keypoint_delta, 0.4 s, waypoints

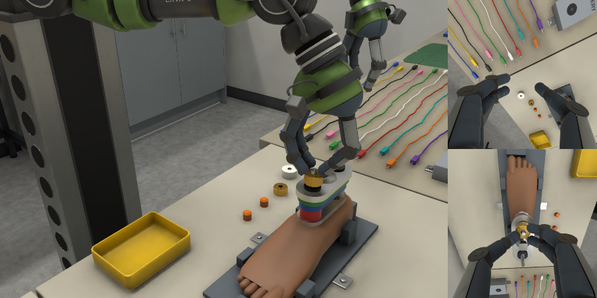R 122 301 516, -4 100 3, -81 -5 59, 10, tips 0 -12 144, 12 16 146, -12 15 146. L 260 272 798, 0 100 0, 27 0 -96, 40, tips 0 29 145, 12 -28 147, -12 -28 146. Base. Camera 464, -2 47 88, 100 4 0

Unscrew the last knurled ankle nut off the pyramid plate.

R500502500522501482472498517t500476503i500509500m500510500 L501500499500501496498501505t500500500i500499499m500499500 B500500500
